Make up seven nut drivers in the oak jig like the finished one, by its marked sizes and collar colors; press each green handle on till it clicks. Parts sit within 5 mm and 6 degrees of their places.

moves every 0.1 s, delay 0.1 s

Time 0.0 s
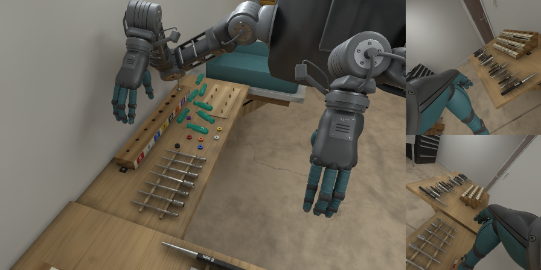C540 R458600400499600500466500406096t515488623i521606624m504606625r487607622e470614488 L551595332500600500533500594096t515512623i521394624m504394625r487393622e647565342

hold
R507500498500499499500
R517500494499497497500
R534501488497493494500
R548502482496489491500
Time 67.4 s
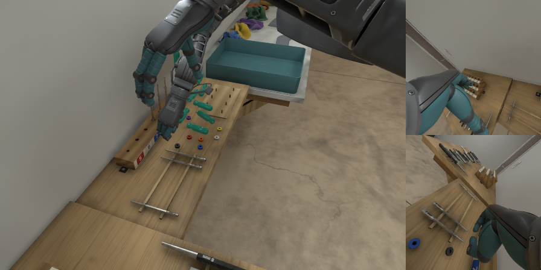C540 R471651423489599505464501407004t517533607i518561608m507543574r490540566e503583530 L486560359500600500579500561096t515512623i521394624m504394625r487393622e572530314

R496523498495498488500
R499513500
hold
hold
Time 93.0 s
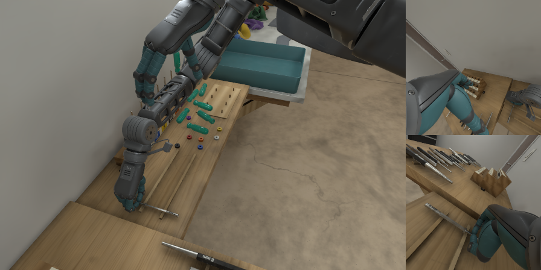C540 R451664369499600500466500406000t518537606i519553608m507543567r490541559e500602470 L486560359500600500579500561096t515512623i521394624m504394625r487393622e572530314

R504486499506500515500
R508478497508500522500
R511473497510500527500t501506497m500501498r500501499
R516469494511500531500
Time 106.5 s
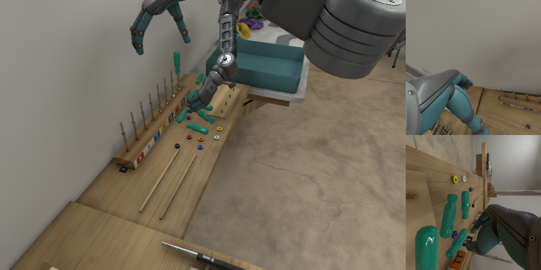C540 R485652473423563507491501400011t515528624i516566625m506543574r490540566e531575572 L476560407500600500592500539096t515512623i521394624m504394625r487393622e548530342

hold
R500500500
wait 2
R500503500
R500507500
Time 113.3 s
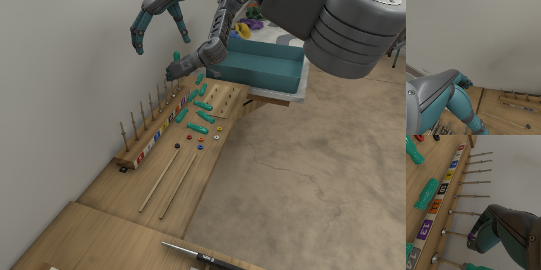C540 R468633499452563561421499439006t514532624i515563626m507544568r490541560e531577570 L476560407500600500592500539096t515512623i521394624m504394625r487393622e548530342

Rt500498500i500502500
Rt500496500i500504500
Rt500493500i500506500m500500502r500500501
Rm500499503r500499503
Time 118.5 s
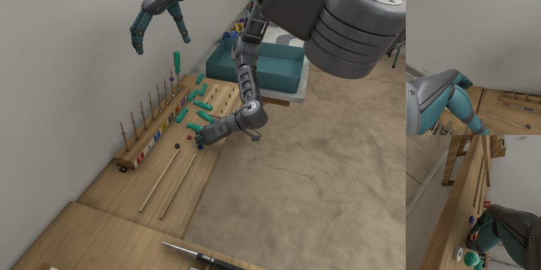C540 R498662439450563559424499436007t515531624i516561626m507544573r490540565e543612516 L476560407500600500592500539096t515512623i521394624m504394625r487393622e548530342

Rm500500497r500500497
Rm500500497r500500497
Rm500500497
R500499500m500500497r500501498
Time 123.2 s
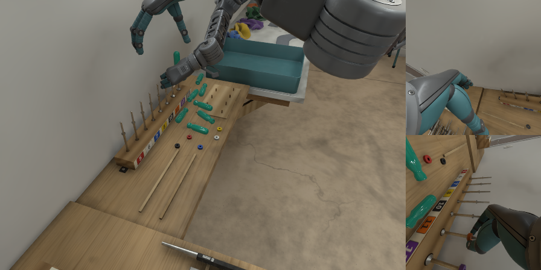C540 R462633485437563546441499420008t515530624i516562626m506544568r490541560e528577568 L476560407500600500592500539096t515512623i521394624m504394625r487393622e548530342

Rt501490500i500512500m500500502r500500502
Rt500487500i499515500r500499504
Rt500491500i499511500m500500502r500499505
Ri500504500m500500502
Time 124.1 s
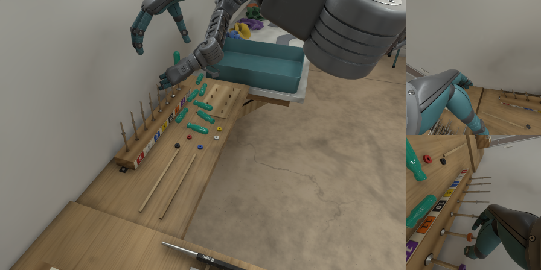C540 R462633485437563546441499420028t515517625i515576625m506543574r490540566e528577568 L476560407500600500592500539096t515512623i521394624m504394625r487393622e548530342

hold
R504498496
R511495488
R519496472500501500500
R524499454500503500500
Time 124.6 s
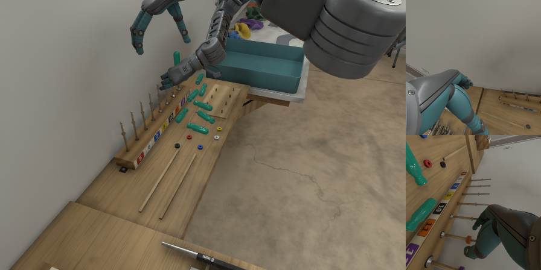C540 R466631481437563546440499420028t515517625i515576625m506543574r490540566e529582565 L476560407500600500592500539096t515512623i521394624m504394625r487393622e548530342

R523506439500506500500
R519513433500508499500e504553428
R513520434501509499500e503544422
R509524435501509500500e504533421
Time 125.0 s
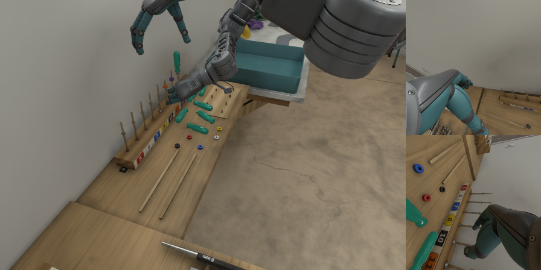C540 R474636456442563552432499426028t515517625i515576625m506543574r490540566e531602539 L476559407500600500592500539096t515512623i521394624m504394625r487393622e548530342

R508530438500509500500e507524424
R506533442499508500500e507515430
R503533455500506499500
R501528472500504499500
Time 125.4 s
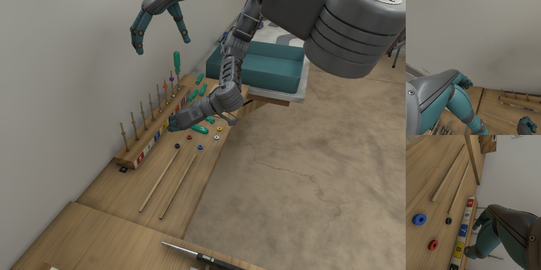C540 R476648434449563559424500435028t515517625i515576625m506543574r490540566e533609511 L476560406500600500592500539096t515512623i521394624m504394625r487393622e548530342

R500519488
R500509497
hold
hold
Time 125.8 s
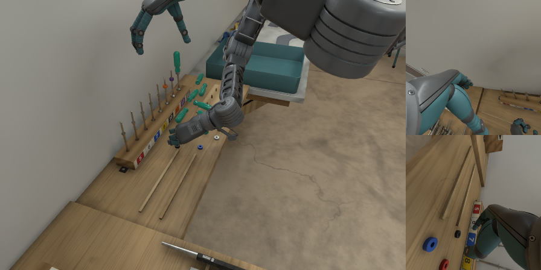C540 R477653430450563559423500436028t515517625i515576625m506543574r490540566e534609506 L476560407500600500592500539096t515512623i521394624m504394625r487393622e548530342

hold
R500508500t500505500i500496500
R500516500499500500500
R501520499t500505500i500496500
R501518500t500505500i500496500
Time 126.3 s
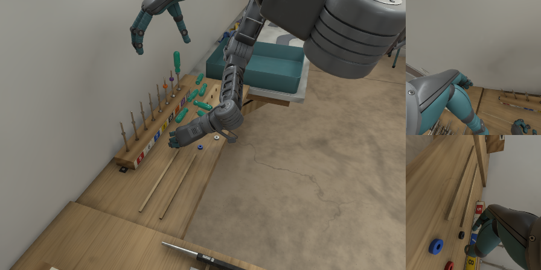C540 R476658430450563559423500436022t515522625i515573625m506543574r490540566e535610506 L476560407500600500592500539096t515512623i521394624m504394625r487393622e548530342

R500514500t500504500i500496500
R500509500t500504500i500496500
R500504500t500505500i500496500
Rt500505500i500496500
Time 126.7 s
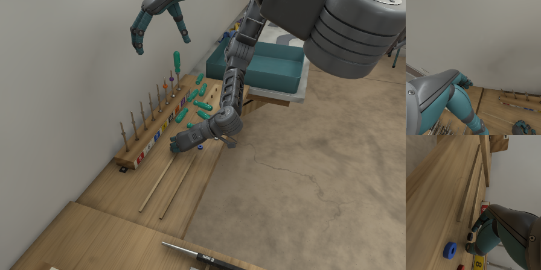C540 R477662430450563559424500436016t514526625i515569625m506543574r490540566e536610505 L476560407500600500592500539096t515512623i521394624m504394625r487393622e548530342

R500501500t501505500i500496500
Rt501505500i500496500
Rt501505500i500495500
Rt501506500i500495500
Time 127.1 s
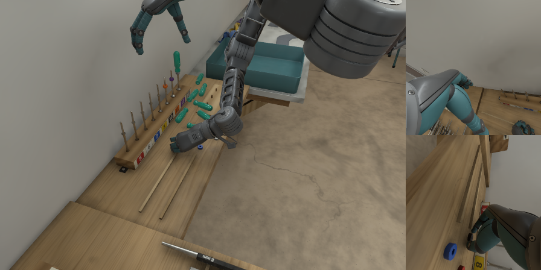C540 R477662430450563559424499436010t514530625i515567626m506543574r490540566e536610505 L476560407500600500592500539096t515512623i521394624m504394625r487393622e548530342

Rt501506500i501494500
Rt501506500i501494500
R500501501t501505498i501494498r500500499
Rt501506497i501493497m500500497r500500497
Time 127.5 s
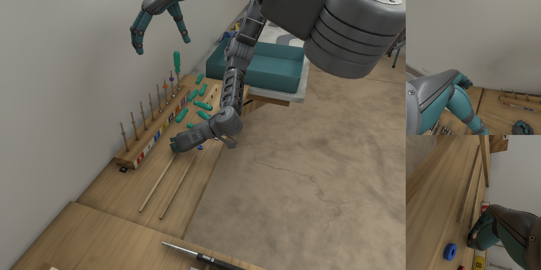C540 R476662430450563559424499435005t514534625i515564626m506543574r490540566e536610505 L476560407500600500592500539096t515512623i521394624m504394625r487393622e548530342

hold
Rt501509498i501491498m500500497r500500497
Rm500500497r500500497
R500494501500499500500
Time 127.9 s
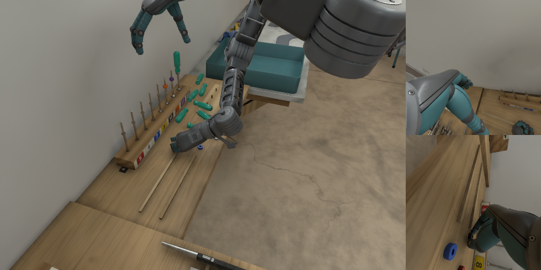C540 R476662430450563559424499436005t514534625i515563626m506544571r490540562e536610505 L476560407500600500592500539096t515512623i521394624m504394625r487393622e548530342

R500483502m500500497r500501498
R497465508500497500500t501508498m500500497r500501498
R494449518500494500500i501493498m500500498e487494534
R490442532500490500500e482489551
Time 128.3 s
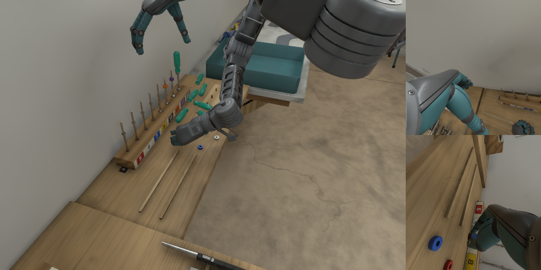C540 R476650433447564556427499432005t514534625i515563626m506544567r490541560e533609512 L476560406500600500592500539096t515512623i521394624m504394625r487393622e548530342

R486443543500487500500m500500501r500500501e481483563
R483449550500486500500e483475570
R480454554500485500500e484465574
R477461556500486500500i501492498e487456574
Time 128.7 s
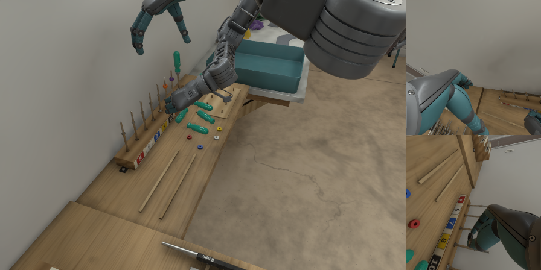C540 R469629452438564545441499419005t514534625i515563626m506544568r490541560e526600539 L476560407500600500592500539096t515512623i521394624m504394625r487393622e548530342

R476469556500488500500t501509498i501491498m500500499r500500499e490449570
R476479548500492500500e494451556
R479491534500495500500t501508498i501492498e497463536
R485499518
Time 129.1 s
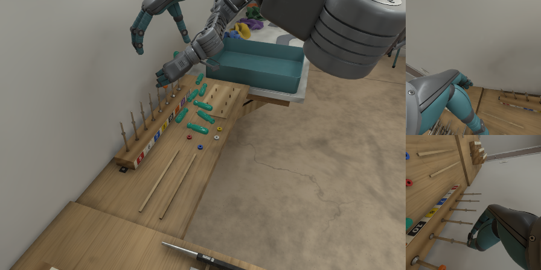C540 R460620470433564537452500412005t514534625i515563626m506544567r490541560e524581562 L476559407500600500592500539096t515512623i521394624m504394625r487393622e548530342

R493502507m500500501r500500501
hold
hold
R500500500
hold
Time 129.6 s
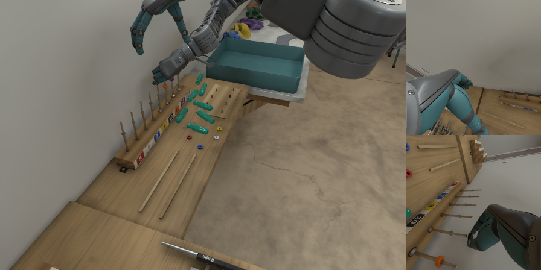C540 R458620472433564536452500412005t514534625i515563626m506544568r490541560e523579564 L476560407500600500592500539096t515512623i521394624m504394625r487393622e548530342

R500502500
R500504500
R500506500
R500506500
R500506500
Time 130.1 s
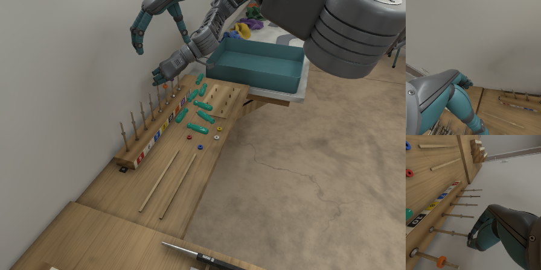C540 R458622472433564536452500412005t514534625i515563626m506544568r490541560e524580563 L476560407500600500592500539096t515512623i521394624m504394625r487393622e548530342

R500506500500500501500
R500508499
R501510499501500501500
R501513500501500501500
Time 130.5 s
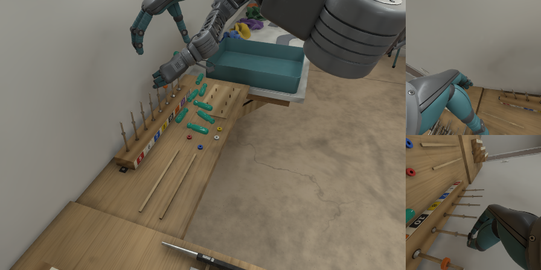C540 R458625472432563537452499412005t514534625i515563626m506544568r490541560e525582563 L476560407500600500592500539096t515512623i521394624m504394625r487393622e548530342

R500515500
R500515500
R500514500
R500511500
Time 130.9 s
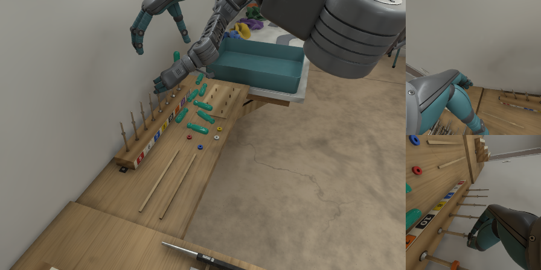C540 R458631472431563537452499412005t514534625i515563626m506544568r490541560e526584562 L476560407500600500592500539096t515512623i521394624m504394625r487393622e548530342

R500508500
hold
hold
hold
Rt501504499i501496499
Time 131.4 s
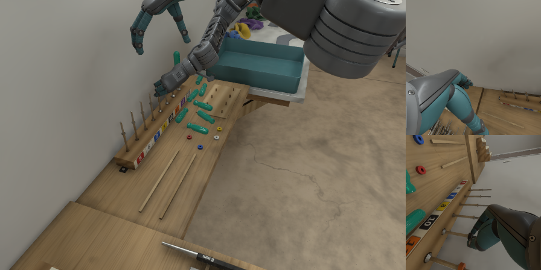C540 R458633472431563537452499412005t514534625i515563626m506544568r490541560e527584561 L476560407500600500592500539096t515512623i521394624m504394625r487393622e548530342

Rt499500500i500499500
Rt500498500i500502500
Rt500496500i499504500
Rt501488499i500510499m500500502r500500501
Rt501483499i500514499r500499503
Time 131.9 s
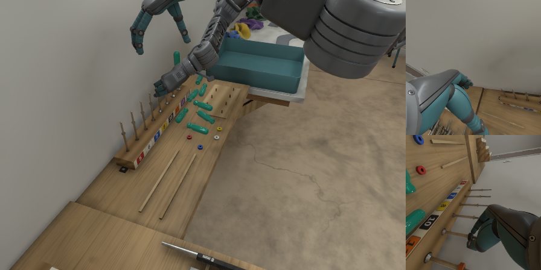C540 R458633472432563537452499412012t514529625i515568626m506544568r490541561e527584561 L476560407500600500592500539096t515512623i521394624m504394625r487393622e548530342

Rt501487499i500509499m500500502r500499504
Rt500494500i500504500m500500504r500499504
Rt500499500m500500504
hold
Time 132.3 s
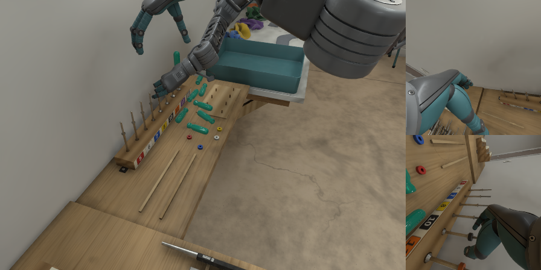C540 R458633472432563537452499412029t515517625i515577625m506544573r490540565e527584561 L476560407500600500592500539096t515512623i521394624m504394625r487393622e548530342

Ri500499500
Rm500500501r500500501
R506498498
R516495493
R533496487500499500500
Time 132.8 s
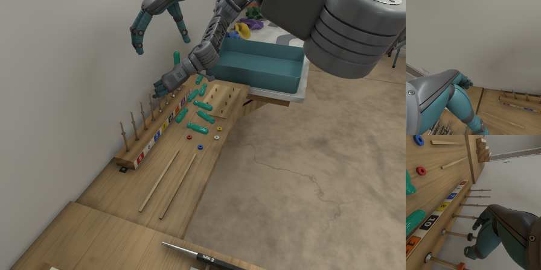C540 R460632471431563537452499412028t515517624i515576625m506544574r490540566e527585561 L476560407500600500592500539096t515512623i521394624m504394625r487393622e548530342

R551499481500498500500
R564506479501496500500e518517493
R569512479500495500500e521518492
R567519482500494500500
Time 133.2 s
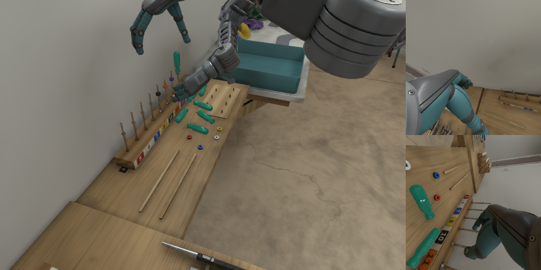C540 R483634463430562534457500410028t515517624i515576625m506544574r490540566e534591558 L476560407500600500592500539096t515512623i521394624m504394625r487393622e548530342

R566524484500494499500
R562530486501494499500
R557534487501495499500
R546533490500496500500
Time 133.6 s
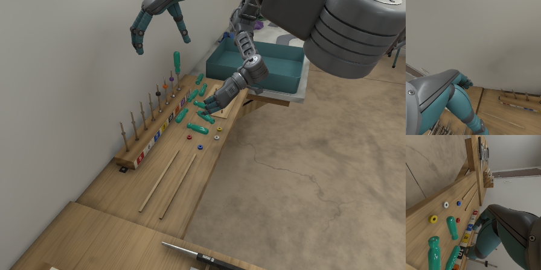C540 R508645456428563528464501407028t515517624i515576625m506544574r490540566e545598555 L476560407500600500592500539096t515512623i521394624m504394625r487393622e548530342

R529528493500497500500
R513520497
R503510499
hold
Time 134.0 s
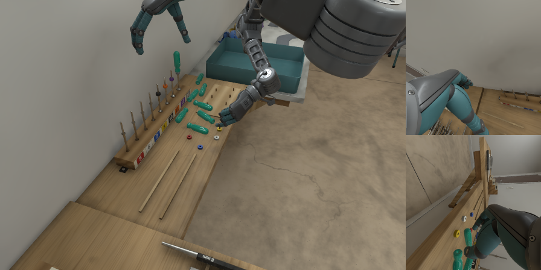C540 R516654454427563527466500406028t515517624i515576625m506544574r490540566e550601552 L476560407500600500592500539096t515512623i521394624m504394625r487393622e548530342

R500500501
hold
R500501500t500505500i500495500
R499507500e496500499
R499514499499500499500t500505500i500495500
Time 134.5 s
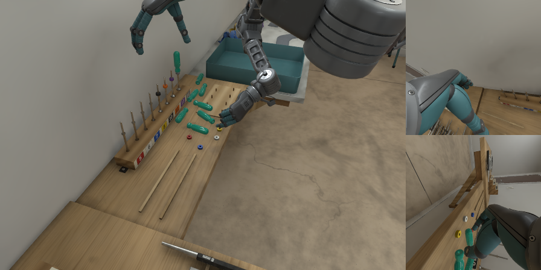C540 R516654455427563526466500406023t515520624i515573625m506544574r490540566e550601552 L476560407500600500592500539096t515512623i521394624m504394625r487393622e548530342

R499518499t500505500i500495500
R500519499t500504500i500495500
R500514500t500504500i500495500
R500509500t500505500i500495500
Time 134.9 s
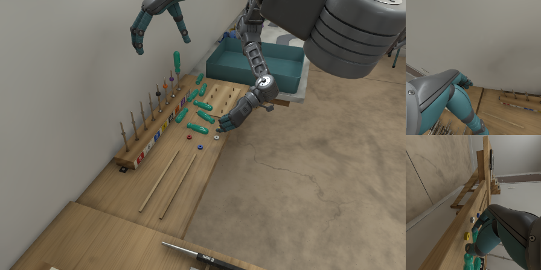C540 R516661454427564526466500406016t515525625i515567625m506544574r490540566e550602551 L476560407500600500592500539096t515512623i521394624m504394625r487393622e548530342

R500504500t500505500i500495500
Rt500505500i500495500
Rt500505500i500495500
Rt501505500i501495500
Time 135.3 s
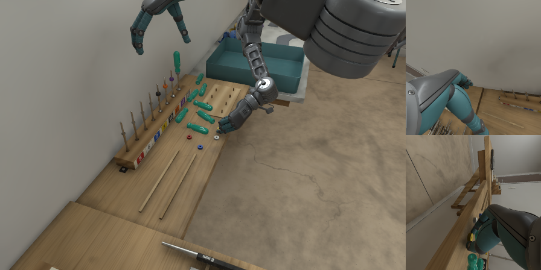C540 R516662454427564526466500406008t514530625i515562626m506544574r490540566e550602551 L476560407500600500592500539096t515512623i521394624m504394625r487393622e548530342

Rt500501500i500498500
Rt501505498i501495498m500500499r500500499
Rt501506498i501494498m500500497r500500497
hold
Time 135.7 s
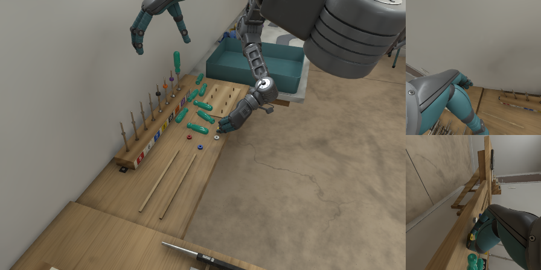C540 R516662454427564526466500406007t515531624i515561626m507544574r490540566e550602551 L476560407500600500592500539096t515512623i521394624m504394625r487393622e548530342

Ri501494499m500500497r500500497
Rm500500497r500500497
Rm500500497r500501498
hold
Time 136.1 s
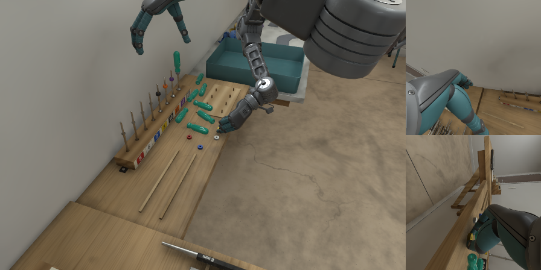C540 R516662454427564526466500406007t515531624i516561626m507544570r490540562e550602551 L476560407500600500592500539096t515512623i521394624m504394625r487393622e548530342

hold
R499488500
R495474500
R483457500
R468449500e479489509
